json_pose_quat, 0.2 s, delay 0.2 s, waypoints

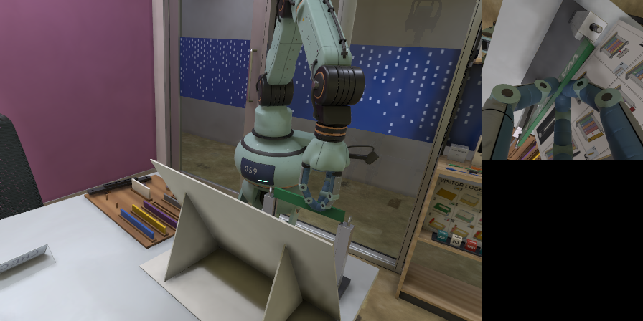R 415 333 199, -2 2 -100, 99 -10 -3, 1, tips 0 -13 146, 5 4 146, -6 4 146. Base. Camera 994 461 491, -82 -47 -34, -52 85 7
{"arm": {"position": [0.415, 0.333, 0.199], "rotation": [0.015, -0.743, -0.669, 0.003], "gripper": 0.001, "thumb": [0.000, -0.013, 0.146], "index": [0.005, 0.004, 0.146], "middle": [-0.006, 0.004, 0.146]}, "base": [0.000, 0.000, 0.000]}

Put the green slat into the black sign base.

{"arm": {"position": [0.415, 0.332, 0.196], "rotation": [0.021, -0.746, -0.666, 0.005], "gripper": 0.015, "thumb": [0.000, 0.006, 0.135], "index": [-0.019, -0.010, 0.127], "middle": [0.016, -0.009, 0.128]}, "base": [-0.001, 0.000, 0.000]}
